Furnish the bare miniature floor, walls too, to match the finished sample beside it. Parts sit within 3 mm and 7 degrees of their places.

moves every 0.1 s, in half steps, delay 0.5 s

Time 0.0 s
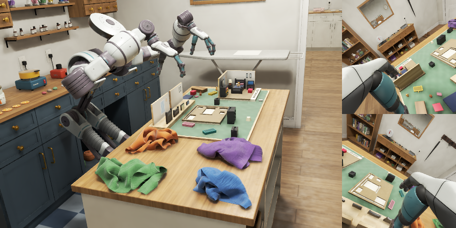C520 R492598677500600499589500455119t521486652i530630654m506630655e386591623 L545596802500600500411500545119t522514652i530370654m506370654e501601912

hold
B500499500
B500496500
B501492500
B501487500
B501483500
B502479500
B502475500
B502472500
B502470500
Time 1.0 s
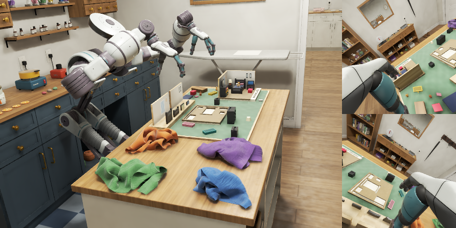C520 R491598676500600499589500455119t521486652i530630654m506630655e385591622 L544596801500600499411500545119t522514652i530370654m506370654e501601911

B503467500
B503465501
B503463501
B503462500
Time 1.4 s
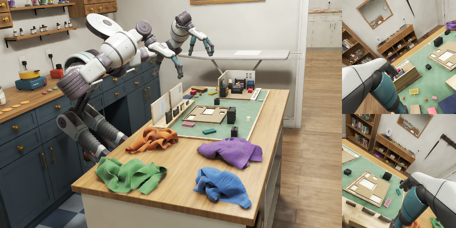C520 R488598668500600499589500455119t521486652i530630654m506630655e382591614 L541596793500600499411500545119t522514652i530370654m506370654e498601903

B503461500
B503460500
B503460500
B503461500
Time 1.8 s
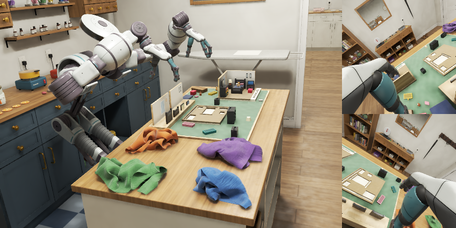C520 R483598655500600499589500455119t521486652i530630654m506630655e377591601 L536596780500600500411500545119t522514652i530370654m506370654e492601890

B503463500
B503464500
B503466500
B503469501
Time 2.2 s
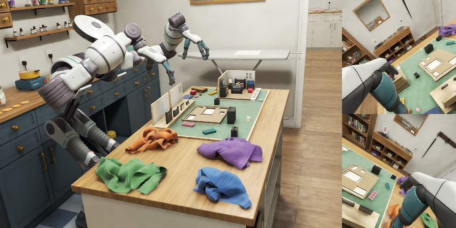C520 R477598640500600499589500455119t521486652i530630654m506630655e371591586 L530596765500600500411500545119t522514652i530370654m506370654e486601875

B503471500
B502474500
B502478500
B501482500
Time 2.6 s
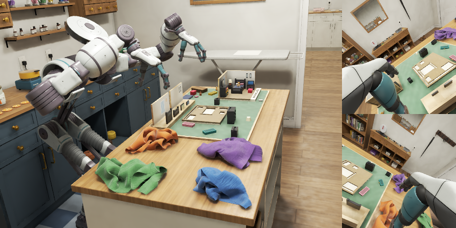C520 R471598624500600500589500455119t521486652i530630654m506630655e365591571 L524596750500600500411500545119t522514652i530370654m506370654e480601860

B501485500
B501489500
B501494500
hold
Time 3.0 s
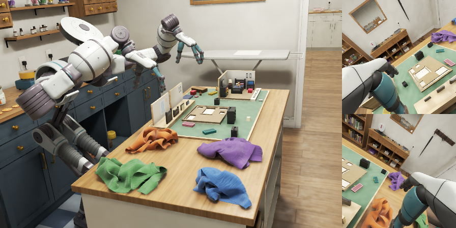C520 R467598613500600500589500455119t521486652i530630654m506630655e360591559 L519596738500600500411500545119t522514652i530370654m506370654e476601849

hold
hold
hold
hold
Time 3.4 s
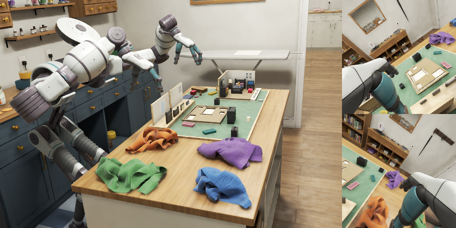C520 R464598607500600500589500455119t521486652i530630654m506630655e358591553 L516596732500600500411500545119t522514652i530370654m506370654e473601842

hold
hold
hold
hold
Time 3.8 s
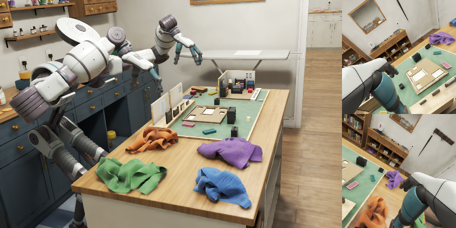C520 R464598607500600499589500455119t521486652i530630654m506630655e358591553 L517596732500600500411500545119t522514652i530370654m506370654e473601842

Li501500500
Li502500500m501500500
Li503500500m502500500
Lm503500500
hold
Li501500500
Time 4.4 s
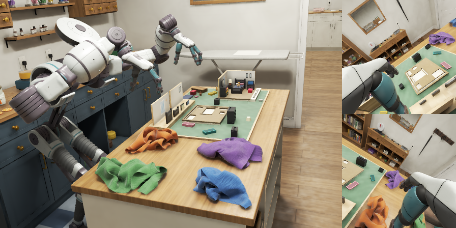C520 R464598606500600499589500455119t521486652i530630654m506630655e358591553 L517596732500600500411500545119t522514652i530370654m506370654e473601842

hold
hold
R480498481500502500500 L501506511500496500500t500498501i500505501m500502500
R457498460500504500500 L502512524500490500500t500495501i500509501m500506500
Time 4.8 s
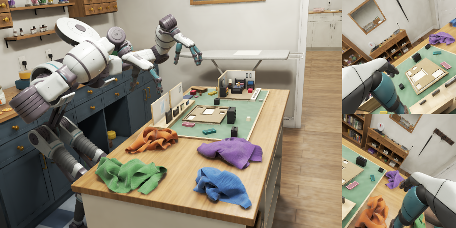C520 R464598606500600499589500455119t521486652i530630654m506630655e358591553 L517596732500600500411500545119t522514652i533371654m509370654e473601842

R431496438500506500500 L500522537500484500500t500491501i500511500m500509500
R415494426500508500500 L500534546500480500500t500489501i500510500m500511500
R408492416500512500500 L503546555500472500500t500488501i500510500m500511500
R408494414500514500500e376504500 L505554563500462500500i500510500m500511500
R408494414501514502500 L506558568500456500500i500511500m500511500
R406492413501514502500 L507560570500452500500t500499498i500511500m500511500
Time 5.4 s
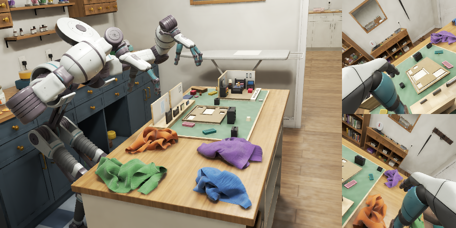C520 R460598603500600499589499454119t521486652i530630654m506630655e352591552 L517598734500600500409500542118t522512652i533376655m509372654e471601844

R406494413500514500500 L506562568500450500500t500496499i500511500m500511500
R406494413500516500500 L506560568501448502500t500492499i500510500m500511500
R407494415500516500500 L506560568501446502500t499490500i500505500m500510500
R408494414500516500500 L508560569502446499500t499489500i500503500m500505500
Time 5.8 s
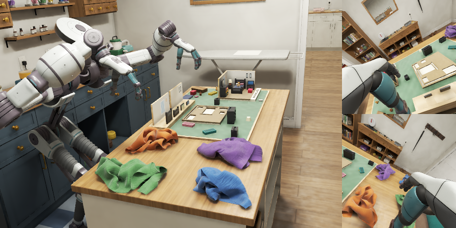C520 R441597586501600499585499447119t521486652i530630654m506630655e328594550 L518607745500600499403500523089t522498655i533389655m509386654e462602853

R408494414500514500500 L508560569502448499500t500489500m500503500
R407494415498514501500 L506558568503450501500t500498500i500502500
R409494415498512501500e421510535 L506558568503454501500t501490499i500507499m500507499
R413494418501510502500e434510534 L506558565503458501500t500499500i500501500m500501500
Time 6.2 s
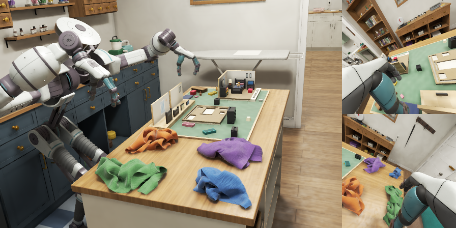C520 R421595568501600500579499438119t521486652i530630654m506630655e303596554 L519620760500600498401500487072t522493653i533403655m509400654e453602861

R428496432500508500500e449510528 L506554561500464500500t500496500
R447498449498506501500 L506546552500470500500
R471498473 L504538541503478501500
L504534528503486501500
